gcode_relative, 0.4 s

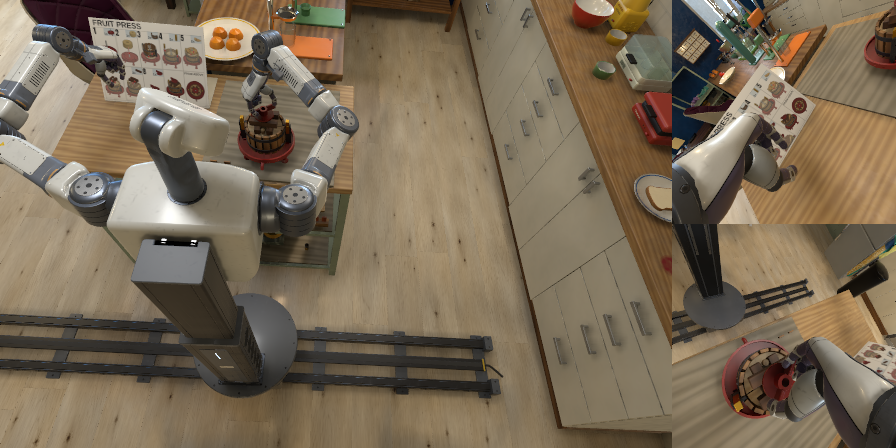R 572 -86 1089, 15 -30 -94, -43 84 -34, 35, tips 15 11 124, 15 80 126, 6 43 74, -10 40 66, -21 39 59. L 620 400 1122, 0 0 -100, -87 50 0, 16, tips 15 -25 124, 15 -69 126, 6 -44 74, -10 -40 66, -21 -39 59. Base. Camera -428 -269 2023, 51 -6 -86, 2 -100 8

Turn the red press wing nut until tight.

T1 G91 G1 X49.0 Y-11.3 Z-1.9 A0.0 B0.4 C6.3 S36.8
T1 M100 (index) 0.5 1.2 0.1
T2 G91 G1 X0.0 Y0.0 Z0.0 A0.0 B0.0 C0.0 S15.5
